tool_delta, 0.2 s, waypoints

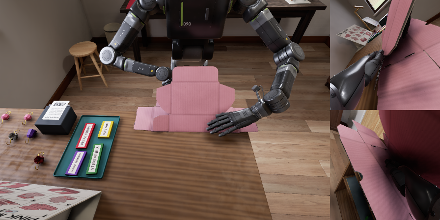R 68 710 619, 13 97 -20, 54 -24 -81, 30, tips 55 104 74, 27 143 97, 5 155 100, -18 145 97, -40 124 85. L 251 678 494, -24 97 -2, 96 24 15, 28, tips 51 -105 73, 26 -144 97, 4 -153 102, -17 -145 97, -40 -121 87. Base. Camera 1454, -3 74 67, 100 4 0

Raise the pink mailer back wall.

R500487516512501501485t500500499i500490509m498485515r502491509l500501499 L465495494499499503509t516509504i500500500m500499500r500500500l501499498 B500501500
